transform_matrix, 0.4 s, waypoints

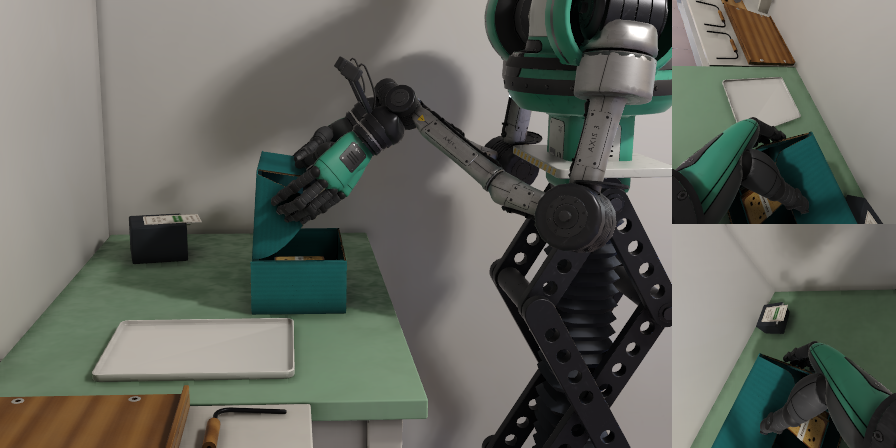R 477 -115 215, 72 53 -45, 34 -83 -44, 93, tips 16 -7 124, 21 101 126, 4 102 125, -12 104 121, -28 101 104. L 477 47 213, 71 -53 -46, -33 -83 45, 92, tips 16 9 124, 21 -96 127, 4 -100 126, -13 -104 122, -28 -102 104. Base. Camera 477 1439 460, -5 -97 -22, -100 5 0
right matrix: 0.609 0.340 0.716 0.477 -0.161 -0.832 0.532 -0.115 0.776 -0.439 -0.452 0.215; gripper: 0.093; thumb: 0.016 -0.007 0.124; index: 0.021 0.101 0.126; middle: 0.004 0.102 0.125; ring: -0.012 0.104 0.121; little: -0.028 0.101 0.104
left matrix: 0.619 -0.332 0.712 0.477 0.171 -0.828 -0.534 0.047 0.767 0.452 -0.456 0.213; gripper: 0.092; thumb: 0.016 0.009 0.124; index: 0.021 -0.096 0.127; middle: 0.004 -0.100 0.126; ring: -0.013 -0.104 0.122; little: -0.028 -0.102 0.104
base: 0.000 0.000 0.000

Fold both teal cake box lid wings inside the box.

right matrix: 0.505 0.530 0.682 0.492 0.068 -0.812 0.580 -0.154 0.861 -0.247 -0.446 0.221; thumb: 0.015 -0.007 0.124; ring: -0.012 0.103 0.122; little: -0.028 0.101 0.103
left matrix: 0.517 -0.526 0.675 0.492 -0.063 -0.810 -0.583 0.086 0.854 0.259 -0.452 0.219; thumb: 0.015 0.006 0.125; index: 0.021 -0.100 0.126; middle: 0.004 -0.101 0.125; little: -0.028 -0.103 0.103
